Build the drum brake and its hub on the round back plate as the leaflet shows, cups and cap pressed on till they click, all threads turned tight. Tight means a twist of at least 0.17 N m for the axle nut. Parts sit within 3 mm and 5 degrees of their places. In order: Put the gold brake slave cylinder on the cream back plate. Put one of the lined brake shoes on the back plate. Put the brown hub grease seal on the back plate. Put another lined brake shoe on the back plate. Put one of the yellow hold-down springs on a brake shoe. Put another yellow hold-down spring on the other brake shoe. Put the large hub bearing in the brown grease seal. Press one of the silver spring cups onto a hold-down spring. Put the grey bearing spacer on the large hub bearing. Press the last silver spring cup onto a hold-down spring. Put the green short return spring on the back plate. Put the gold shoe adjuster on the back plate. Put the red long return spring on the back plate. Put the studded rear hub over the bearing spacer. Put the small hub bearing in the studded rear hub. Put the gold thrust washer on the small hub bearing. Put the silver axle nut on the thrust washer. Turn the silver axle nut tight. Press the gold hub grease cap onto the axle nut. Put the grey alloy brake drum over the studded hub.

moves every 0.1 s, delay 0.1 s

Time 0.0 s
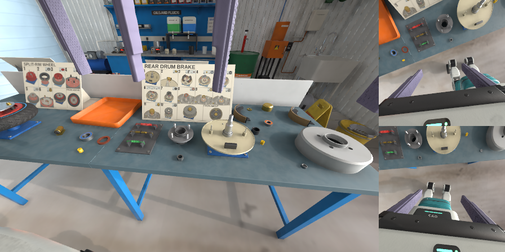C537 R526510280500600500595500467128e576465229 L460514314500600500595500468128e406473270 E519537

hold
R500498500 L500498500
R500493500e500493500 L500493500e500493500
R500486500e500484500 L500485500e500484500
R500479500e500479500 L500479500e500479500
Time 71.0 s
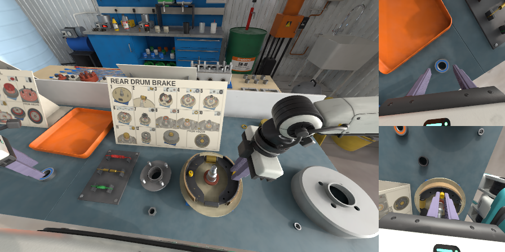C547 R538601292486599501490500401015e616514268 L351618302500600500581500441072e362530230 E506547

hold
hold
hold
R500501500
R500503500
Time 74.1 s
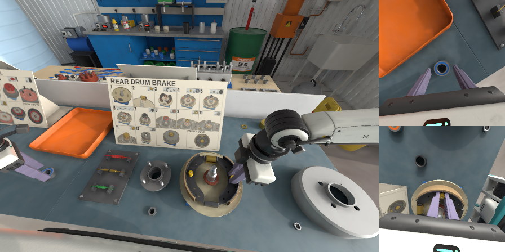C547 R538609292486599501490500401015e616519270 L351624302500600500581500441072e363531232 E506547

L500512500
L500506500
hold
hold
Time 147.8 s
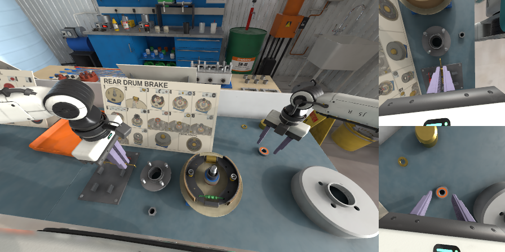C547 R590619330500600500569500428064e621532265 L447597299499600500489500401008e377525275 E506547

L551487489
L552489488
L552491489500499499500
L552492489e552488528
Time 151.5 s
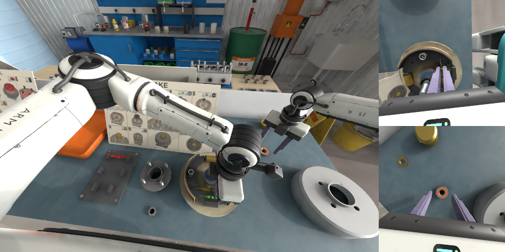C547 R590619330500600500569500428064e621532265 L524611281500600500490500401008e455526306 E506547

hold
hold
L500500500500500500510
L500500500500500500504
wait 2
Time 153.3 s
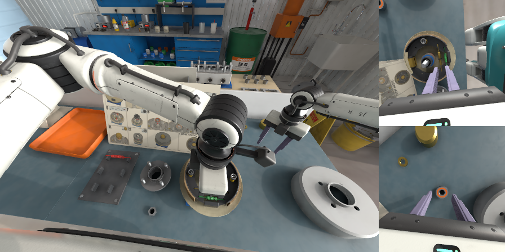C547 R590619330500600500569500428064e621532265 L510594281501600500490501401029e439516307 E506547

L446498507
L447501510
L447504512
L448505514
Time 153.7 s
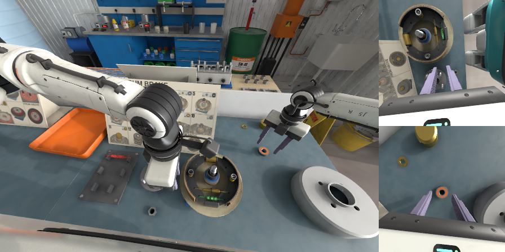C547 R590619330500600500569500428064e621532265 L487592284501600500490500401029e413516302 E506547

L449505517
L450506520e451508465
L452507522e456508463
L454507525e464508464
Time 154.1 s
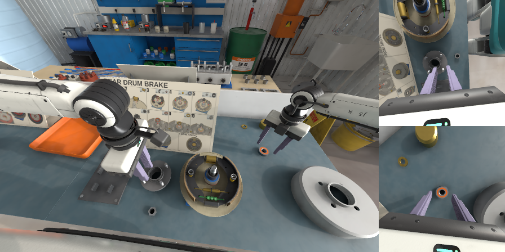C547 R590619330500600500570500428064e621532265 L464595292501600500490500401029e389521288 E506547

L455508527
L456509530
L457511531
L460515532
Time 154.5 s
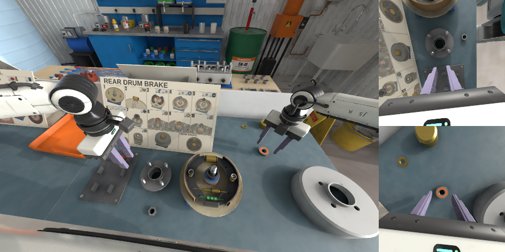C547 R590619330500600500569500428064e621532265 L444598303501600500490500401029e375525273 E506547

L463519533
L470522528
L479525521
L489522512
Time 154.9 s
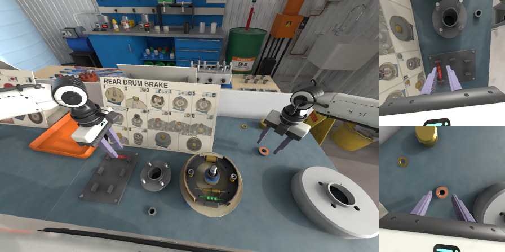C547 R590619330500600500569500428064e621532265 L428606316500600499490499401029e372529267 E506547

L497516505
L500510501
hold
L501501500
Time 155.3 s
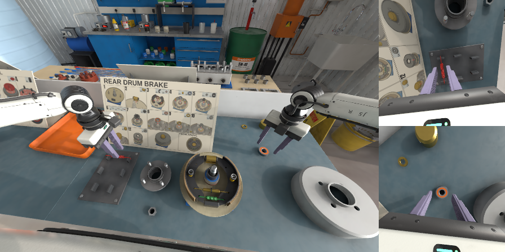C547 R590619330500600500569500428064e621532265 L425614320500600500490500401029e372531268 E506547

hold
L500500500
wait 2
L500503500
L501508500
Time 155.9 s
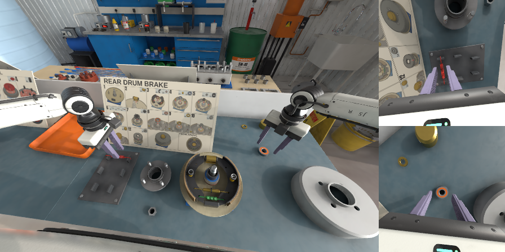C547 R590619330500600500569500428064e621532265 L425614320500600500490500401029e372531268 E506547

L501514500
L501518501e502501505
L501517500
L500512501
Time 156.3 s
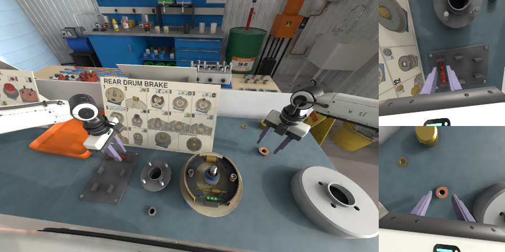C547 R590619330500600500569500428064e621532265 L426621320500600500490500401029e373532270 E506547

L500507500
L500502500
hold
L500500500500500500470
hold
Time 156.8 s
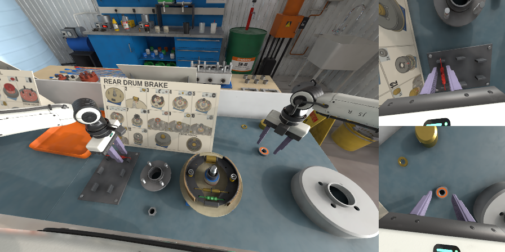C547 R590619330500600500569500428064e621532265 L425623320500600500490500401029e374533270 E506547

hold
hold
hold
hold
L500498499
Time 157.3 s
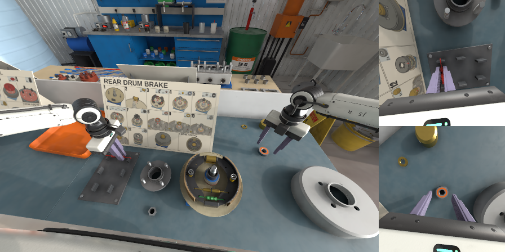C547 R590619330500600500570500428064e621532265 L426623320500600500490500401010e374533270 E506547

L500493499
L501485500
L504475500
L510469499
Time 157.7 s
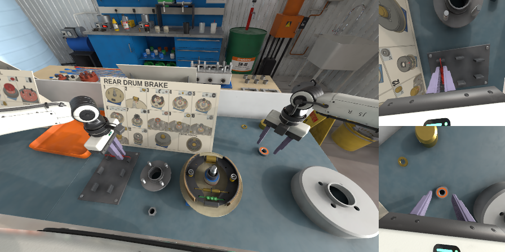C547 R590619330500600500570500428064e621532265 L426620320500600500490500401010e373532270 E506547

L523467496
L535470494
L543475493e519486526
L547480492
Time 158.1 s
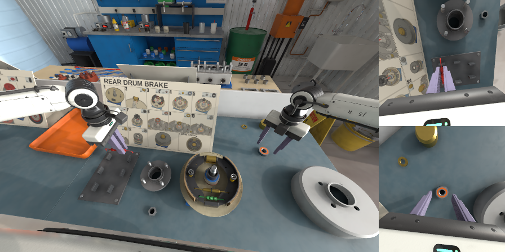C547 R590619330500600500569500428064e621532265 L435606318500600501490501401010e376529273 E506547

L548484492
L549487492
L549488492
L550489492
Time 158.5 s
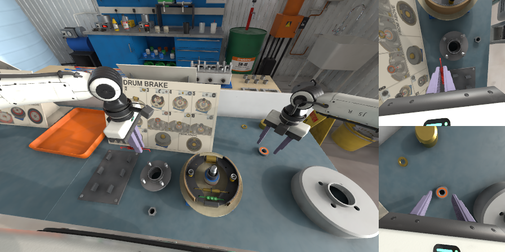C547 R590619330500600500569500428064e621532265 L456598315499600500490500401010e387524287 E506547

L550491492e539490526
L550493493e540489523
L550493492
L550494492
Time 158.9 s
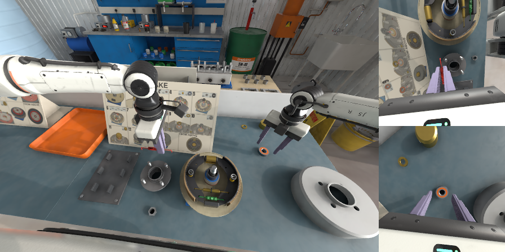C547 R590619330500600500570500428064e621532265 L478595311499600500490500401010e405520299 E506547

L550496492
L551498492
L551500492e548497508
L550504492
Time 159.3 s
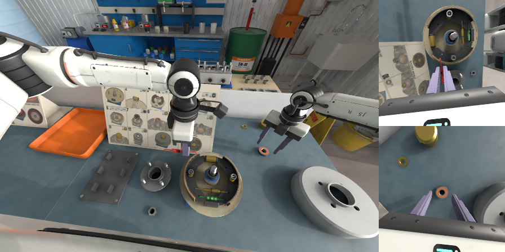C547 R590619330500600500569500428064e621532265 L500593308499600500490500401010e426519306 E506547

L549510492
L544516493
L531522495
L518525498
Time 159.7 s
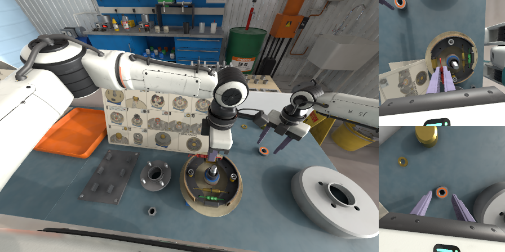C547 R590619330500600500569500428064e621532265 L522596304499600500490499401010e447521307 E506547

L508521500
L502513500e502503500
L500507500
hold
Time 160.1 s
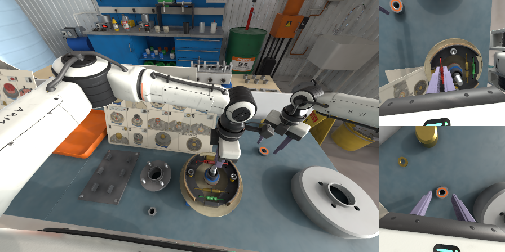C547 R590619330500600500570500428064e621532265 L527605303500600500490500401010e453525307 E506547

hold
hold
L499500500
L499501500
L500502500
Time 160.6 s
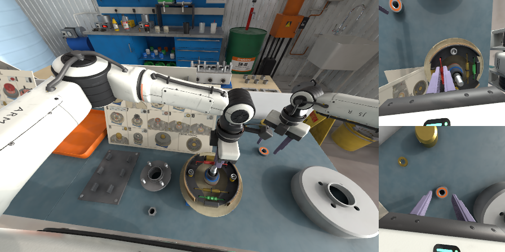C547 R590619330500600500569500428064e621532265 L527606304500600500490500401010e453525307 E506547

L500504500
L500505500
L500505500
L500504500
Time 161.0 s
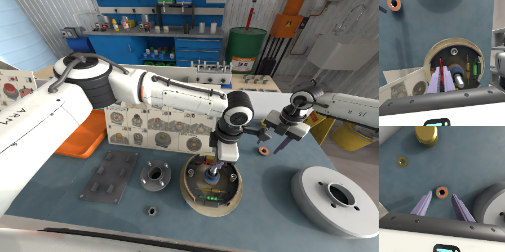C547 R590619330500600500569500428064e621532265 L527608304500600500490500401010e453526307 E506547

L500504500
L500505500
L500505500
L500505500
